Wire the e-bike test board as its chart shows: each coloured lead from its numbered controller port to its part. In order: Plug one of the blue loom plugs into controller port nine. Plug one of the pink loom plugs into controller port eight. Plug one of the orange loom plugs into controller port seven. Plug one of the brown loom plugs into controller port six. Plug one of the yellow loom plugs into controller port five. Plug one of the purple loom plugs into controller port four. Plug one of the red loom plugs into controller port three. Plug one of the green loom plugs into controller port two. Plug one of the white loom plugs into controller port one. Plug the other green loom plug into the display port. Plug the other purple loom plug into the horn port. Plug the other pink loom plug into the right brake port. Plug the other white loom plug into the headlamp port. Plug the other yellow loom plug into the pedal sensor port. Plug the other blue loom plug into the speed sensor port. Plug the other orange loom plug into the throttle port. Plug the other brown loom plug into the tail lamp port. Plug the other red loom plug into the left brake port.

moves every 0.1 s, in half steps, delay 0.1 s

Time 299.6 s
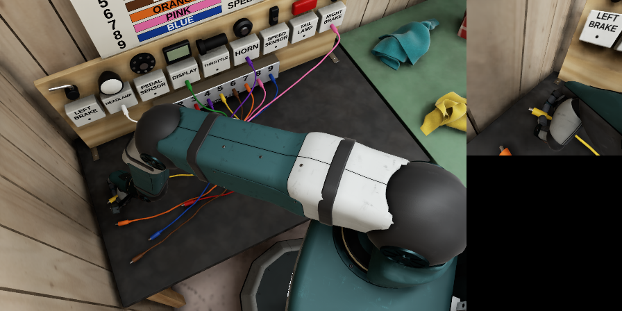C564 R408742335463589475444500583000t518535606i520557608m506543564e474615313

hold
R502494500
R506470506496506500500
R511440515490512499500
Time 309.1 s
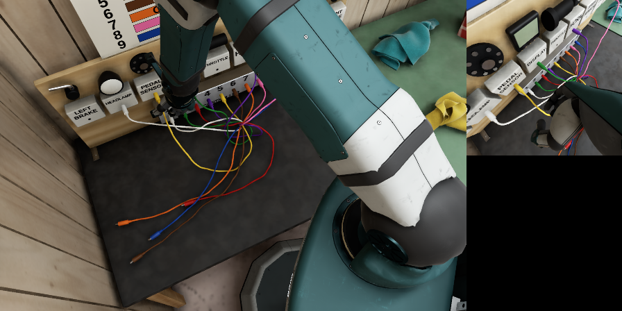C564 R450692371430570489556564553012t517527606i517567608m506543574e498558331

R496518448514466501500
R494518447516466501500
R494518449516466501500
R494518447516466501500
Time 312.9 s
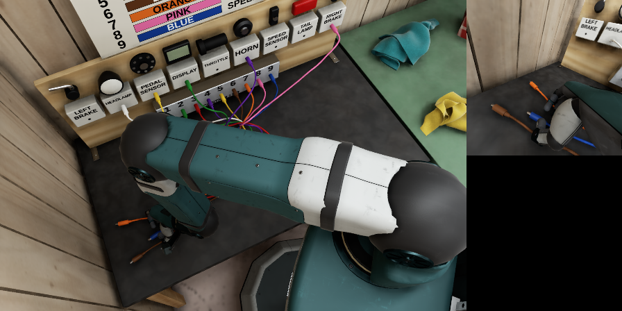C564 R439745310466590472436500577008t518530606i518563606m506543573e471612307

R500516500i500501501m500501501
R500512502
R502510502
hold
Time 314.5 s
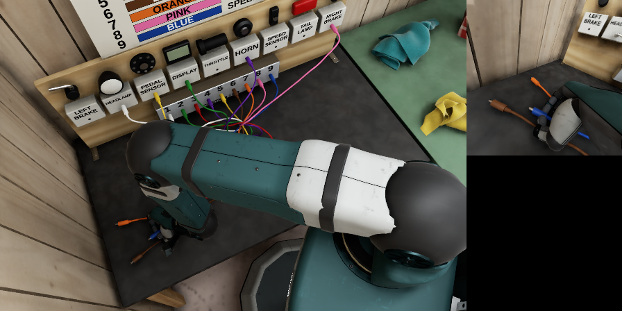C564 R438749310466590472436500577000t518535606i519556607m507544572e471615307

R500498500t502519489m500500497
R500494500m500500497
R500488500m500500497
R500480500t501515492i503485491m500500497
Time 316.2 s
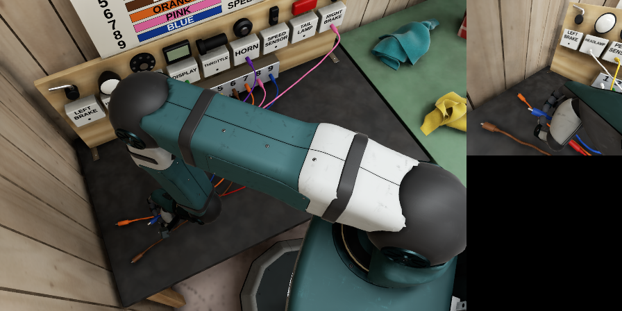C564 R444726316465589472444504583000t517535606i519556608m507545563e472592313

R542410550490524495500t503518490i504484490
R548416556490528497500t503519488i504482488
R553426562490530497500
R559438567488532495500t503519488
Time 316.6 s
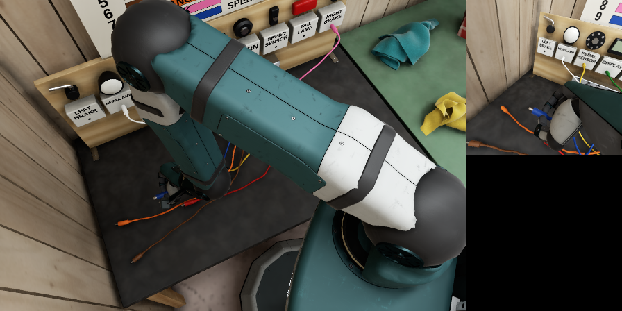C564 R452707326462588473459510591000t518535606i519556608m507545563e481572319

R561452569488536497500
R563464571488536497500
R562476573488536497500
R564484573488536497500
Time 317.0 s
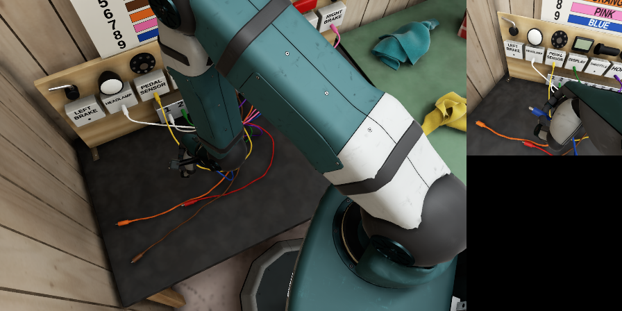C564 R463697338457587475480518596000t518535606i519556608m507545563e493559327

R565492571488536499500
R565496571488536499500
R564498573488536499500
R566496574488536499500
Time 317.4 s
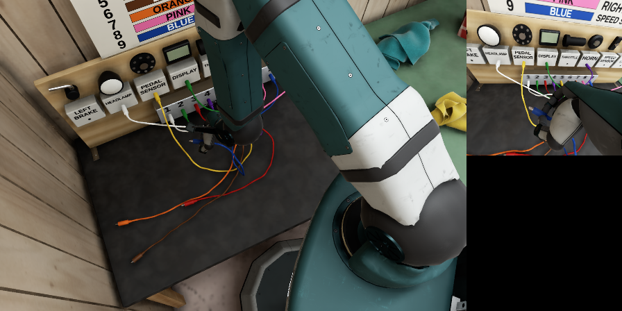C564 R477694354452585480508528596000t518535606i519556608m507545563e504555335

R568496574488536499500
R568496574490536499500
R570498574490536501500
R570496576488536501500
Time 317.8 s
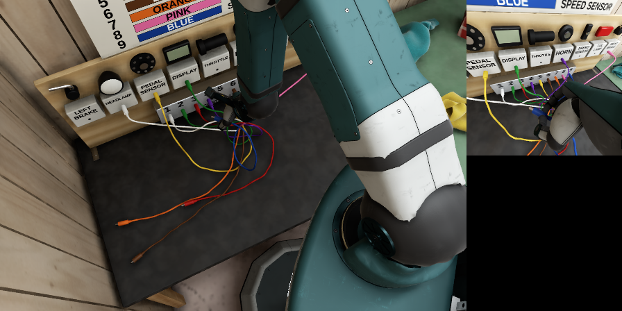C564 R490693369447584486533536588000t518535606i519556608m507545563e515553341

R572496578488536501500
R574496578488536501500
R576496578488536501500
R576496580488536503500
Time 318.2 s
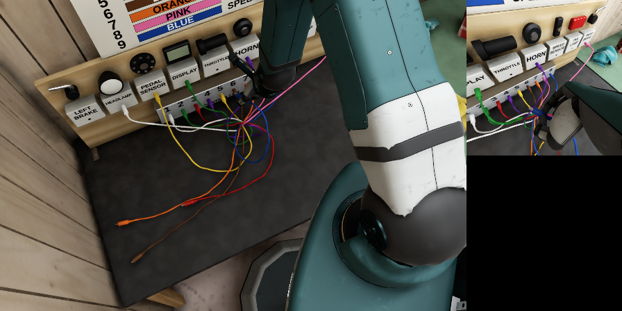C564 R503693385443582493553543573000t518535606i519556608m507545563e527553346

R578498582490536503500
R580500583490534503500
R579504585488534503500
R574512582488532503500
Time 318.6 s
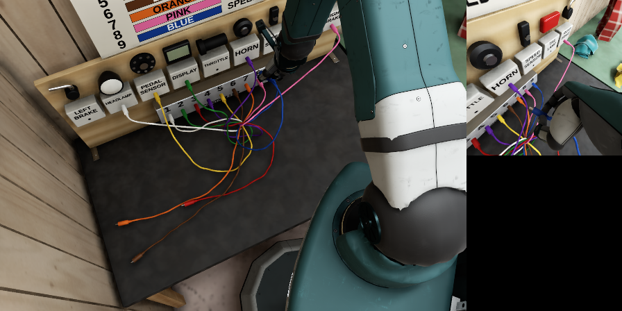C564 R518692402441581501569550553000t518535606i519556608m507545563e537555350

R564526579490528503500
R546538574494522502500
R523542564496514502500
R504538552498508502500
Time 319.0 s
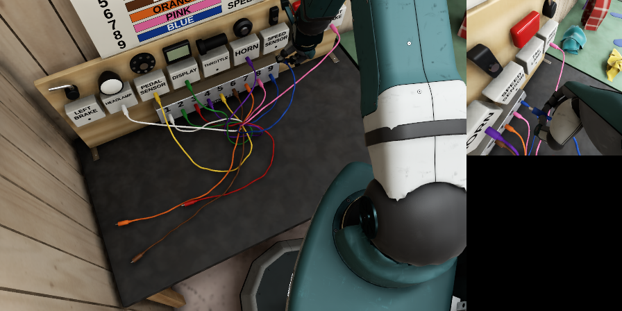C564 R531697418440580507577555534000t518535606i519556608m507545563e544565356

R493528540
R492518525
R495508512
Rt502515492i503486491m500500499
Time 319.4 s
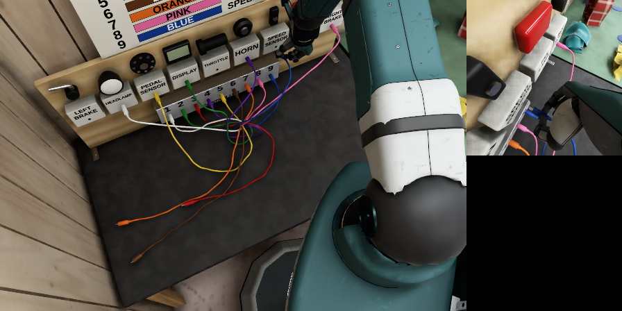C564 R530703427440579508577556530000t518535606i519556608m507545563e544575359

Rt501511495i502489494m500501498
Rt501509496i502491495m500500499
R500500502
R500502506500504500500t501509495
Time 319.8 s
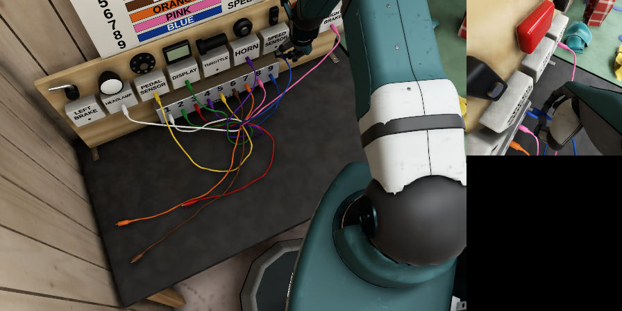C564 R530704428440579508577556530001t518535607i520556608m507546562e544575359

R499502508500506502500
R499500510502508502500
R499500510502506502500
R499500510
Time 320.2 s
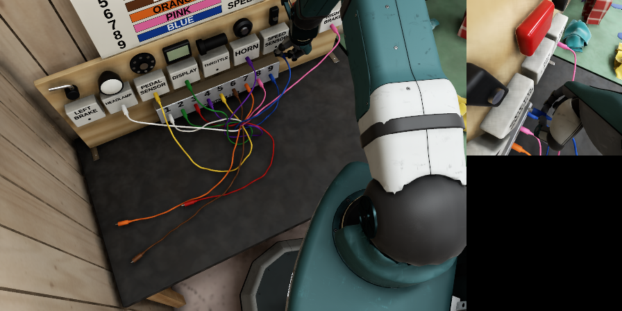C564 R530704429439579511578556528001t517535606i520556608m507545562e544576360

R497502508500502500500
R498506506
R498510502
R500510502
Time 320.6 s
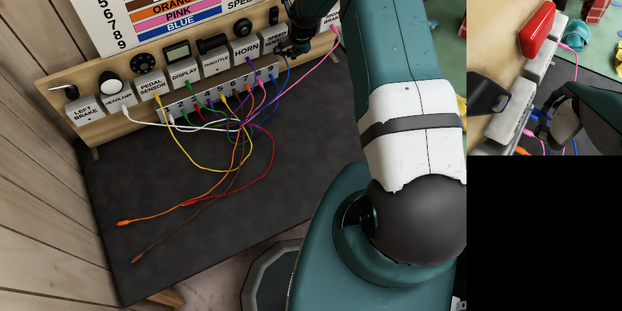C564 R530704431439578512578557526001t517535606i520556608m507545562e544578360

R500508502498498500500t502510495m500500501
R498500504498496500500
R496496506496494498500t503510495
R493492507494492498500t503511494i501490494
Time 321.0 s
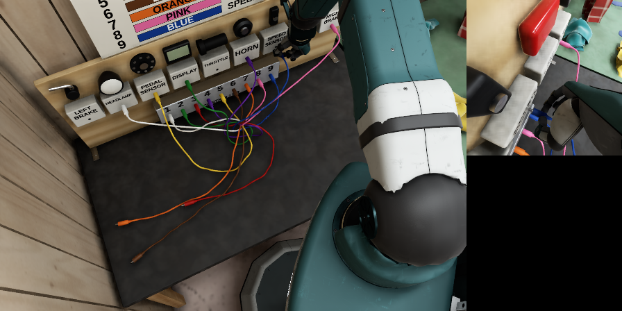C564 R529706431439579510578557527001t517535606i520555608m507545563e544579361

R495494508494492498500t504513493i501489493
R496496506t504514492i502487492
Rt504516491i501485491
R498498504t504518489i502484489
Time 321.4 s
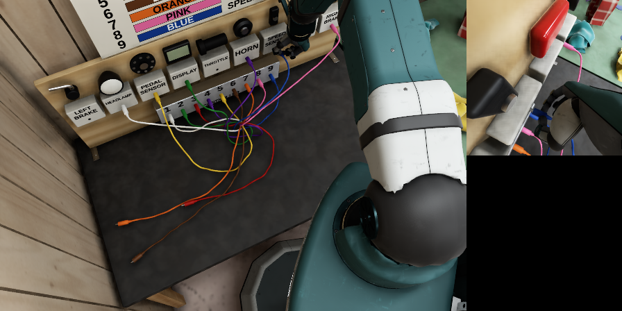C564 R529705431440580505577557528000t517535606i520555608m507545563e543580361

Rt504520488i504483488
hold
hold
hold
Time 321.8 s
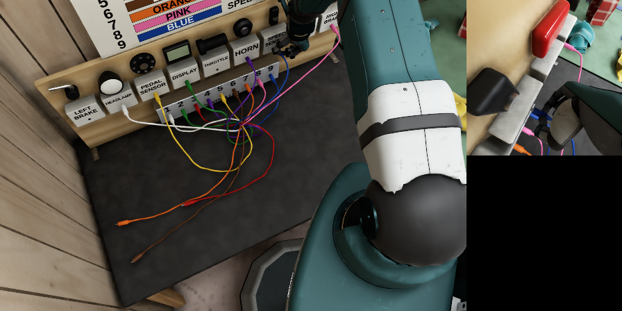C564 R529705431440580505577557529000t517535606i519555608m507545563e543580361

R498500506
R495500510500498500500
R493500513
R493500515
R493500517
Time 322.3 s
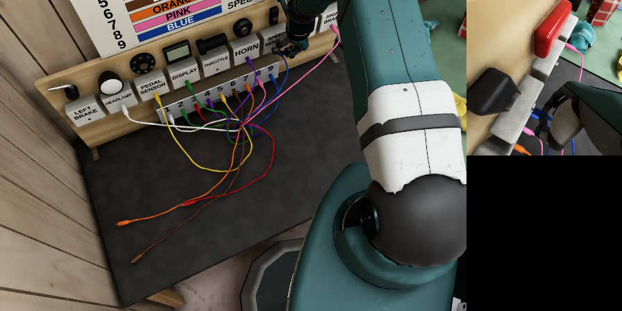C564 R528705432440580505577557529000t516535606i519556608m507545563e543580361

R492498519
R493498517
hold
R495500514
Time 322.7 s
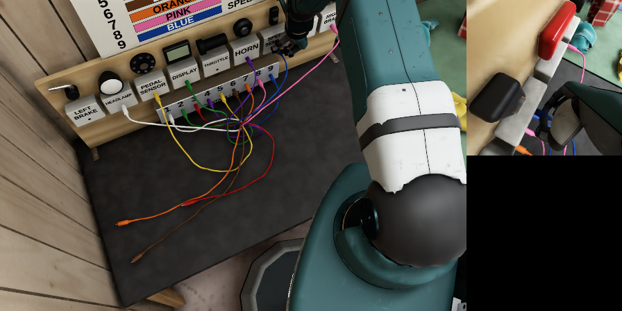C564 R528705433440580505577557529000t516536606i519556608m507545563e543581361

hold
hold
R497498508
R500498504
hold
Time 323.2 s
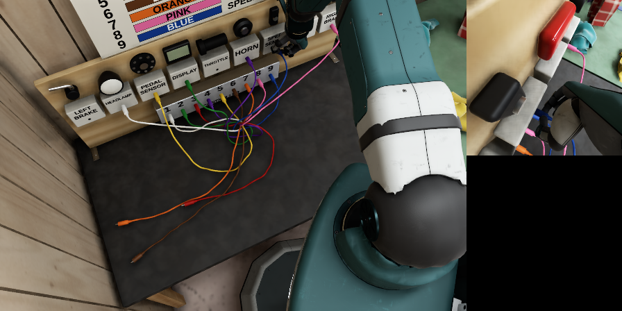C564 R528705433440580505577557529000t516536606i519556608m507545563e543581361

Rt504515492i503486492
Rt501505498i501495498
Rt500499500i500501500
Rt500497500i500503500
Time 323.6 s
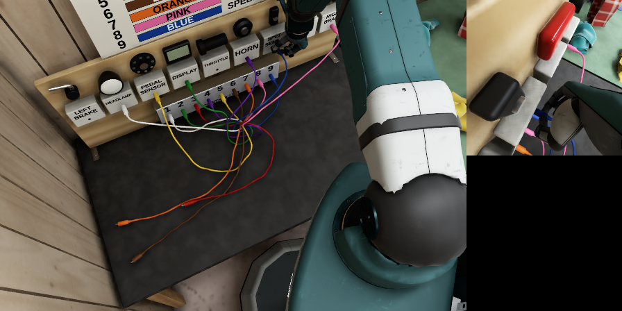C564 R528705433440580505577557529000t516535606i519556608m507545563e543581361

Rt500495500i500505500
Rt501492500i499510499m500499505
Rt501492501m500499506
Rt501497501i499505500m500500506
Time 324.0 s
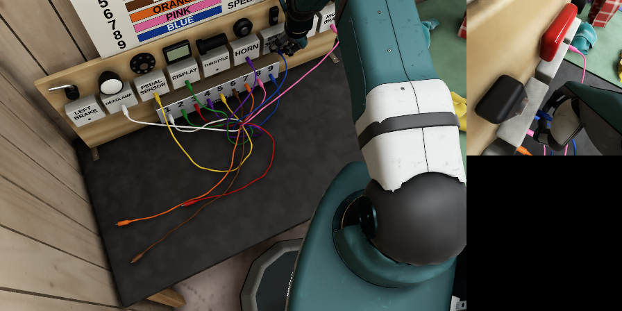C564 R528705434440580505577557529006t516531606i519560608m507545563e543581361

R502496498m499500506
R515482491500502500500m499500505
R528466478500504500500m500499504
R536450455500506500500m500500502
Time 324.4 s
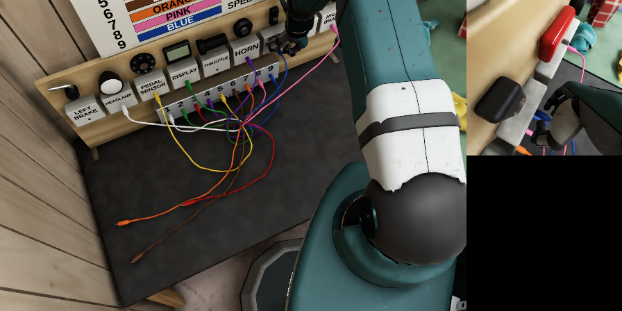C564 R529703433440580505577557529014t517527607i517567608m506544572e543579361

R529442434
R496454419504492498500m500500501
R459472414508480499500t500499500i500502500
R430490416510472497500
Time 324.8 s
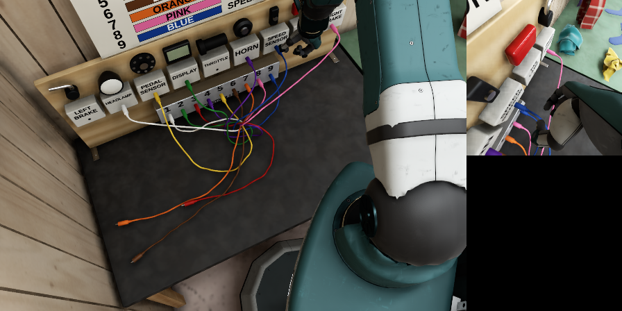C564 R533693421440580507577556530013t517527607i517567608m506544574e546563355

R418498421510468497500
R414500425510466497500
R414500425512466499500
R412502425512464499500
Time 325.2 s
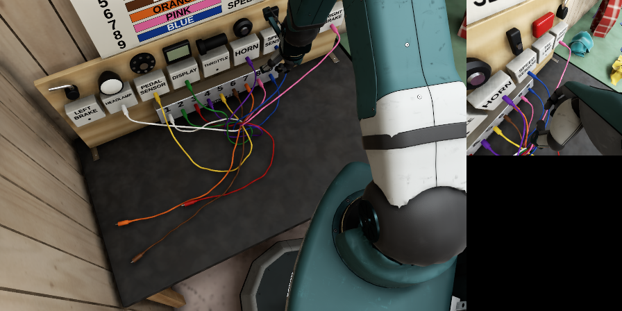C564 R520692406441580501571552547015t517526607i517568608m506544574e537556350

R410504425512464499500
R412506425512464499500
R414506425512464499500
R414506425512462499500
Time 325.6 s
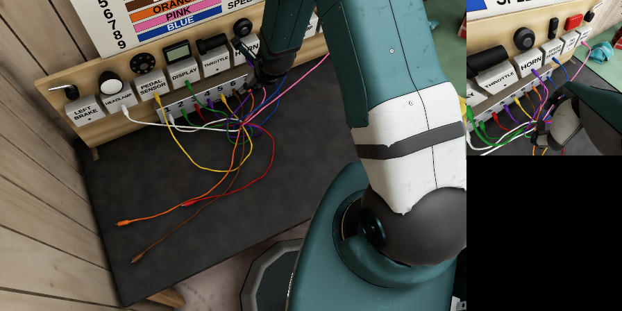C564 R501692389443582493555545571015t517526607i517569608m506544574e526554346

R414508427512462501500
R416508427512464501500
R417506429512464501500
R418506427512464501500
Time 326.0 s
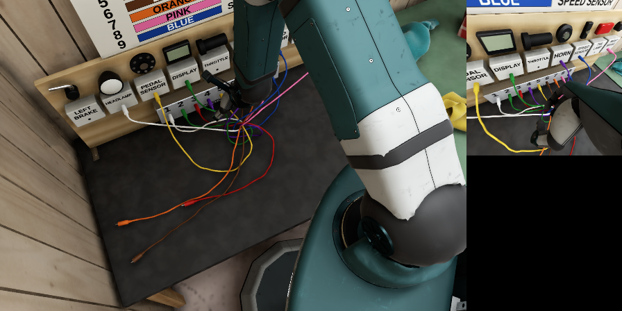C564 R484694374446583485533537587015t517526607i517569608m506544574e514555341

R418506427512464503500
R418508427512464503500
R418508427512464503500
R418506427512464503500
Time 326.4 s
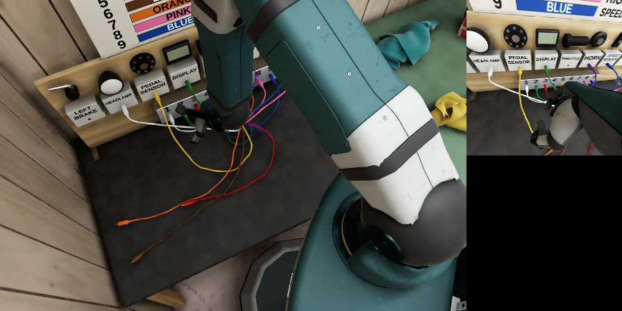C564 R468695359450584479509530595015t517526607i517569608m506544574e502557334

R418506425512464505500
R416506425514464505500
R416506425514464505500
R416508423512464505500
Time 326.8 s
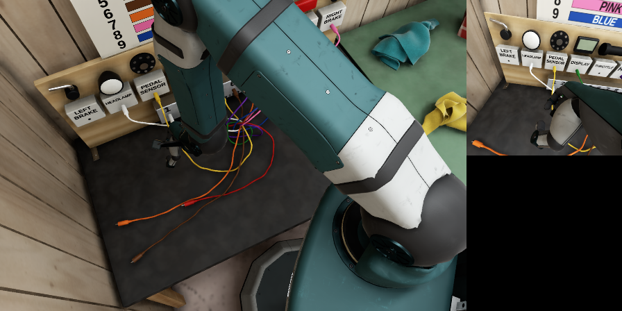C564 R452697345455585474483521596015t517526607i517569608m506544574e491560325

R414508421511464507500
R416512423513466507500
R418522425511468507500
R429544434509472507500
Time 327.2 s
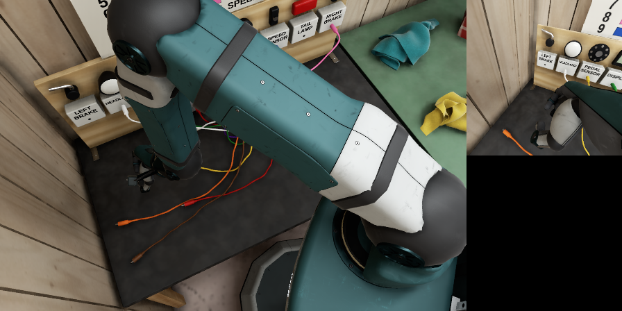C564 R435699329459586471458511590015t517526607i517569608m506544574e481565315

R442564447508478505500
R461580467506486504500
R477590482
R491594493500498502500
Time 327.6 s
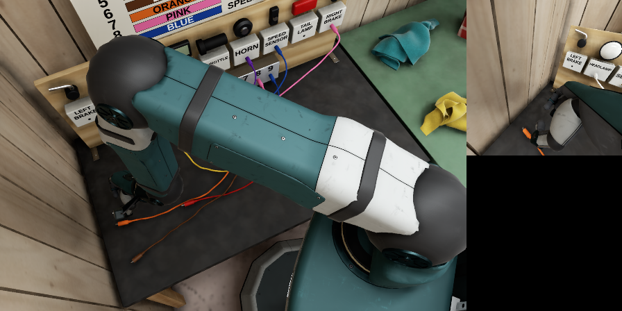C564 R422711319461587470444504583015t517526607i517569608m506544574e473579308

R496594500
R500594502
R500590502
R500570502
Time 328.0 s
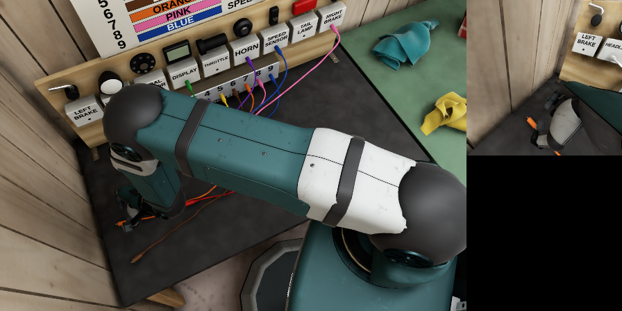C564 R421731317461587469443503582015t517526607i517569608m506544574e470598308

R500548502
R502524504
hold
hold
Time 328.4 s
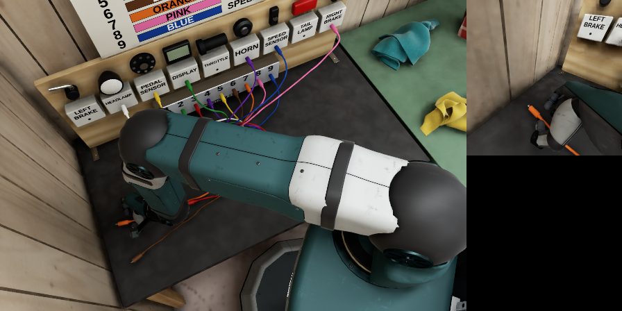C564 R420742317461587469443503582015t517526607i517569608m506544574e471610308

hold
hold
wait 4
R484508501502498500500
R470518500
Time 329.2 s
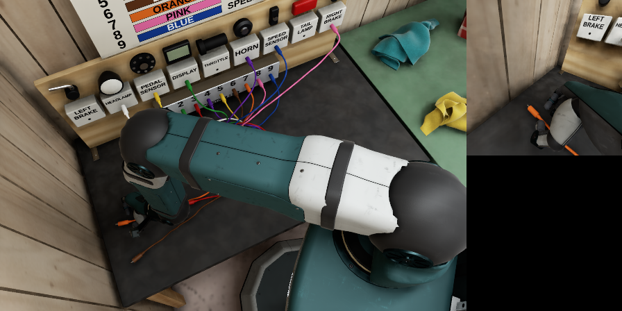C564 R420742318461587469443503582015t517526607i517569608m506544574e471610308

R468526499500498500500
R476526500500498502500
R488524501
R498520500
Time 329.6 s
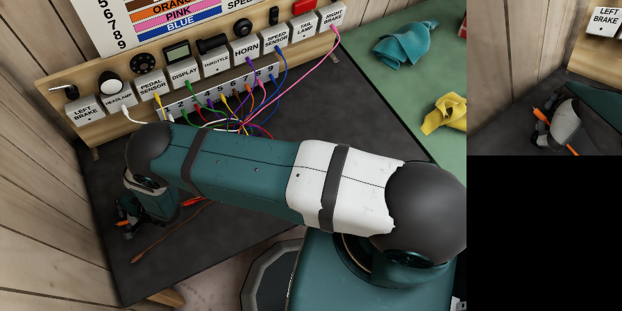C564 R414747318461587469441502581015t517526607i517569608m506544574e471616306

R500512500500500500500
hold
Rt500505499i500495500
hold
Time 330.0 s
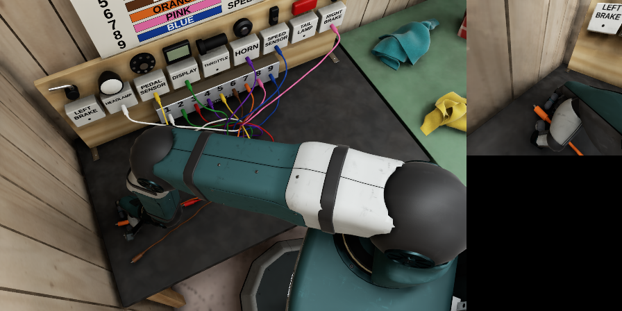C564 R414749318461587469441502581015t517526607i518568607m506544574e472618306

hold
Ri500496500
Ri500496500
Rt500501501i500496501
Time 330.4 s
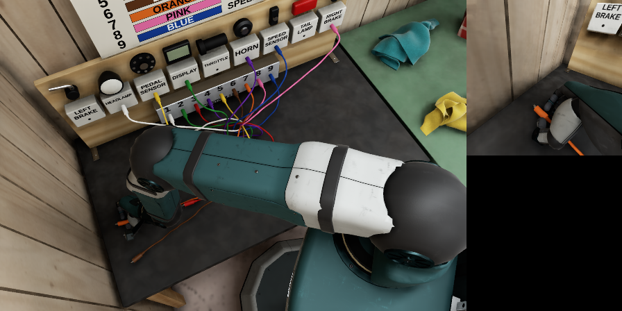C564 R414749318461587469441502581007t517531606i518563607m506544574e472618306

R500502500t500502501i500496501
Rt500503500i500496500
Rt500504500i500495500
Rt500499500i500499500
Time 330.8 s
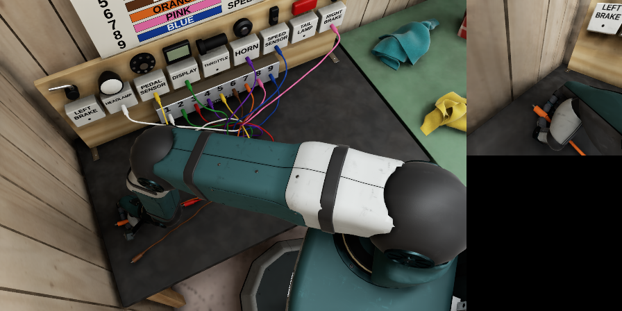C564 R414749318461587469441502581004t517532607i518560608m506544574e472618306

Rt501506497i501494497m500500498
Rt502513492i503488492m500500497
Rt503519489i504484489m500500497
R500498500t502515492i502486491m500500497
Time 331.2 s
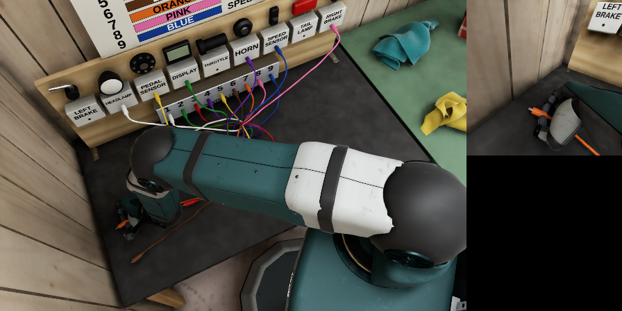C564 R414749318461587469441502581000t518535605i522557607m506544572e472619306

R500494500t502512494i499488493m500500497
R500486500t502507497i501492496m500500497
R500478500m500500497
R500472500m500500497
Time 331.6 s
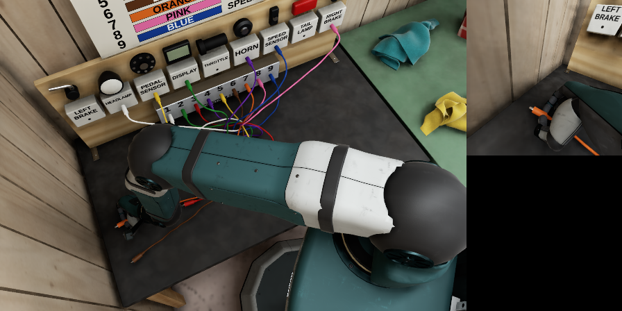C564 R414747318461587469441502581000t518536605i519557607m506544569e472617306

R500468500i501492496m500500497
R500478498
Rm500500497
hold
